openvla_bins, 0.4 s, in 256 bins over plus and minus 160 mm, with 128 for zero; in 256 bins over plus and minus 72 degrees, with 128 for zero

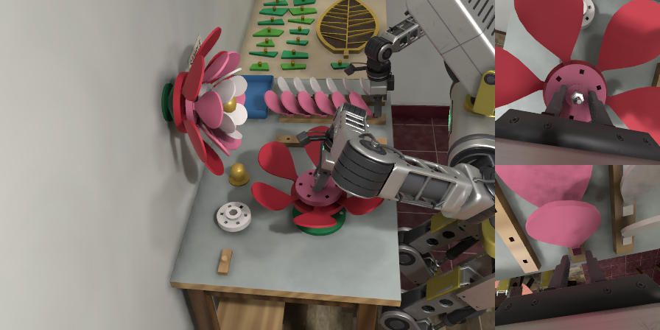R 397 -171 1626, 15 72 67, 16 -69 70, 30. L 175 38 1321, -24 67 70, 14 -69 71, 41. Base. Camera 1086, -10 -72 -69

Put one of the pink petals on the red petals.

129 137 137 128 127 128 70 128 128 128 128 128 128 77 128 128 128
